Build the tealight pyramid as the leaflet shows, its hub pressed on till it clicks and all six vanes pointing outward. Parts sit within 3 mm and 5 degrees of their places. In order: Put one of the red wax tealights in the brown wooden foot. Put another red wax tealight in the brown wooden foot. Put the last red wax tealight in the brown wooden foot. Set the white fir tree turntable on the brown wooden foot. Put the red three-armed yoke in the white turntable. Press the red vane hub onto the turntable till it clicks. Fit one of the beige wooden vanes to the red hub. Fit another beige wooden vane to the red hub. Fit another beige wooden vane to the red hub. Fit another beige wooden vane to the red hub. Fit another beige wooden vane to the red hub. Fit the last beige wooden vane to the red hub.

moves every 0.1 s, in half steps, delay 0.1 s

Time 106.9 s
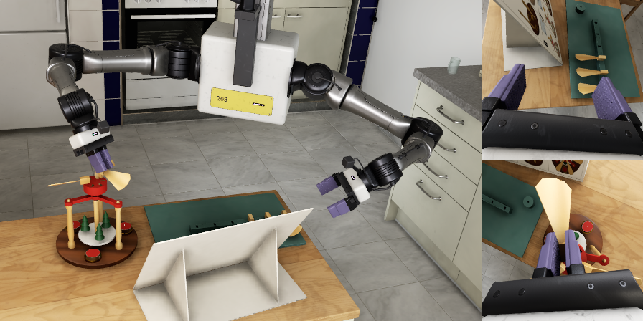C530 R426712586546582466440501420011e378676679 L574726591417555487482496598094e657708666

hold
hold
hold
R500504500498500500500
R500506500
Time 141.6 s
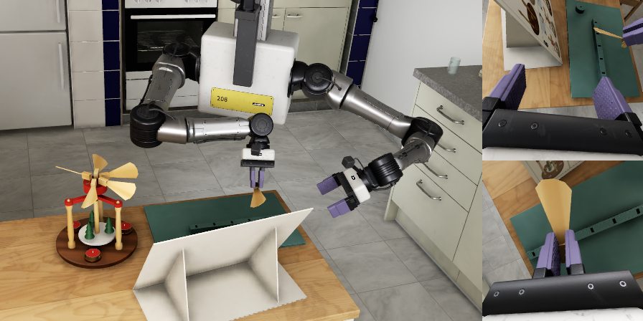C530 R527738622502584446400500495011e447701634 L574726591417555487482496598094e657708666

R397456472498530502500e420436510
R397456472498530500500e420436518
R397456474500530500500e419456524 Le500500500
R397456474500530500500e421450528
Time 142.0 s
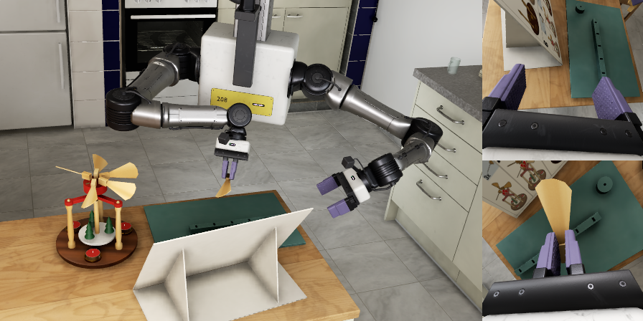C530 R505728616490584446401499517011e430691637 L574726591417555487482496598094e657708665

R397460474500530502500e423442534
R397452472498530502500e429446537 Le500500500
R399454474498530500500e431470541
R399452474498530500500e435472543
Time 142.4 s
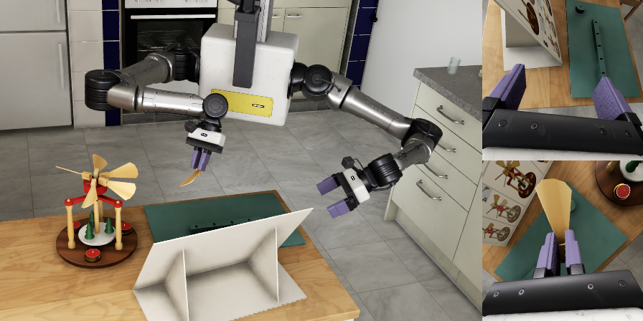C530 R483719611479583449407499538011e414680644 L574726591417555487482496598094e657709665

R399460474500528502500e443474543
R397456474500528502500e447452547
R399456474500530502500e451454547
R398454476498530500500e457468545
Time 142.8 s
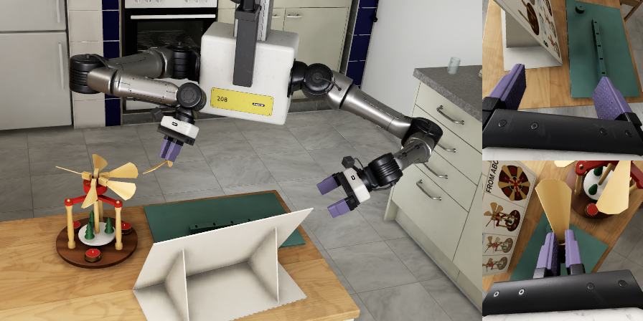C530 R461710605468583454417499556011e401673654 L574726591417555487482496598094e657708666

R398456476498528500500
R397456474498528502500
R397462472500528502500
R397476470500526502500
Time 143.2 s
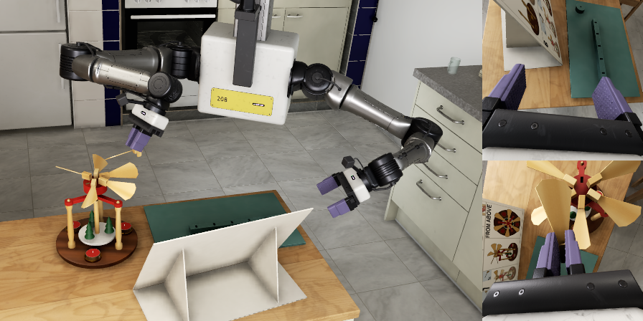C530 R439701600459582461431500572011e392668663 L574726591417555487482496598094e657708666

R397494466498524502500
R405524462498518500500
R417550458498510500500
R435564461e492526504
